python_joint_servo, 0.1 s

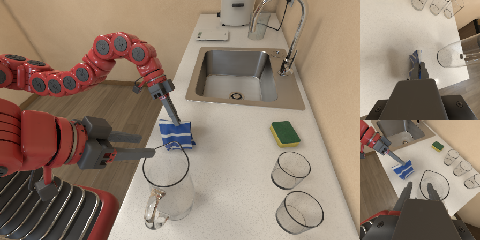R joints 29 23 -29 18 4 -38 -29, 715 41 1105, 41 55 -73, 80 -59 0, 40. L joints 55 19 -29 16 2 -36 -6, 733 235 975, 47 -40 -78, -6 -90 43, 3. Torso joints 651. Camera 866 -160 1418, -20 66 -72, 97 21 -8
right.servo_j([0.498, 0.404, -0.509, 0.316, 0.067, -0.656, -0.505])
right.gripper.move(0.040)
left.servo_j([0.968, 0.334, -0.499, 0.278, 0.027, -0.626, -0.102])
left.gripper.move(0.003)
torso.move(0.651)

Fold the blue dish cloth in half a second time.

right.servo_j([0.500, 0.404, -0.509, 0.315, 0.069, -0.656, -0.505])
left.servo_j([1.074, 0.350, -0.467, 0.214, 0.175, -0.570, -0.167])
left.gripper.move(0.000)
